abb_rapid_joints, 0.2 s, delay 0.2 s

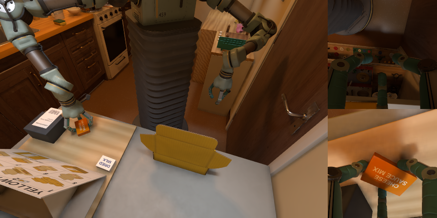R joints 24 89 -81 104 78 -42 34, 212 -536 30, 0 0 -100, 100 8 0, 60, tips 0 -37 146, 34 19 146, -34 19 146. L joints 59 40 -91 116 -151 98 130, 381 168 83, 0 0 -100, 14 99 0, 41, tips 0 29 146, 24 -14 147, -25 -15 147. Torso joints 486. Base. Camera 819 -387 649, -62 32 -72, 43 90 3
T_ROB_R: MoveAbsJ [23.6,88.7,-80.6,104.4,78.3,-42.1,33.6], vmax, fine, tool0;
T_ROB_R: g_MoveTo 60.4;
T_ROB_R: Set_thumb [0.0,-37.3,146.2];
T_ROB_R: Set_index [33.5,18.8,146.2];
T_ROB_R: Set_middle [-33.8,19.1,146.1];
T_ROB_L: MoveAbsJ [58.9,40.4,-91.3,115.6,-150.9,97.6,129.8], vmax, fine, tool0;
T_ROB_L: g_MoveTo 41.4;
T_ROB_L: Set_thumb [0.0,28.6,146.4];
T_ROB_L: Set_index [24.5,-14.3,146.8];
T_ROB_L: Set_middle [-25.3,-14.6,146.8];
Set_torso [486.1];
Set_base [0.0,0.0,0.0];

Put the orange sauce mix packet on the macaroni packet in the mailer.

T_ROB_R: MoveAbsJ [25.6,95.8,-77.7,112.0,83.5,-47.0,34.9], vmax, fine, tool0;
T_ROB_R: g_MoveTo 45.5;
T_ROB_R: Set_thumb [0.0,-31.9,145.0];
T_ROB_R: Set_index [24.4,14.6,143.8];
T_ROB_R: Set_middle [-24.7,14.8,143.7];
T_ROB_L: g_MoveTo 41.8;
T_ROB_L: Set_thumb [0.0,28.9,146.4];
T_ROB_L: Set_index [24.7,-14.3,146.8];
T_ROB_L: Set_middle [-25.8,-14.8,146.7];
